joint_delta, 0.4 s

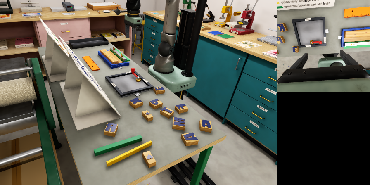R joints -9 -5 10 103 1 82 18, 388 121 231, 0 0 -100, 0 -100 0, 110. Torso joints 394. Base. Camera 896 1047 556, -44 -72 -54, -87 50 5

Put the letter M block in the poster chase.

R500501500499500500501500 B501626500
